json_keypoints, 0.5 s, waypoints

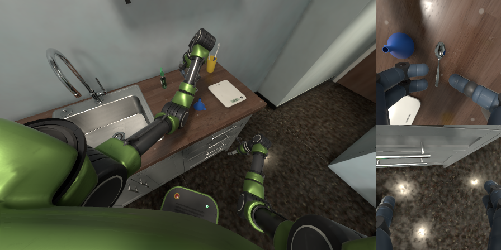R 550 -229 650, 39 6 -92, 68 -69 25, 126, tips 0 -75 146, 12 74 147, -12 74 147. L 701 187 1035, -12 3 -99, 45 89 -3, 26, tips 0 23 129, 12 -21 131, -12 -21 131. Camera 102 19 1514, 53 15 -84, 28 -96 0
{"right": {"points": [502.5, -236.4, 760.0, 500.0, -179.0, 631.8, 599.8, -279.3, 668.2], "thumb": [0.0, -74.8, 145.6], "index": [11.5, 73.6, 146.7], "middle": [-11.5, 73.6, 146.7]}, "left": {"points": [715.3, 183.9, 1154.6, 711.3, 207.7, 1034.8, 690.7, 166.2, 1036.2], "thumb": [0.0, 22.5, 129.4], "index": [11.5, -20.9, 130.5], "middle": [-11.5, -20.9, 130.5]}}

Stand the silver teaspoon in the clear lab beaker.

{"right": {"points": [502.5, -235.7, 754.8, 499.9, -178.5, 626.6, 599.8, -278.7, 663.0]}, "left": {"points": [719.7, 181.8, 1150.0, 715.6, 205.5, 1030.2, 695.0, 164.2, 1031.6], "thumb": [0.0, 22.3, 129.9], "index": [11.5, -21.4, 130.7], "middle": [-11.5, -21.4, 130.7]}}
